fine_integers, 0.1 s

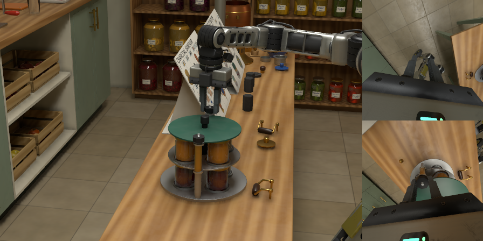R 478 -274 185, 0 0 -100, -82 58 0, 29. L 268 390 273, 0 0 -100, 57 -82 0, 30. Base. Camera 829 1324 774, -15 -92 -36, -99 16 1
47818,-27361,18455,14438,-27864,-12,2858,26806,38998,27250,29972,9381,-37,3046,0,0,0

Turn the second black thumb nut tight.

47850,-27454,18556,14348,-27911,-13,58,26799,38984,27258,29972,9381,-25,3046,1,-1,-2
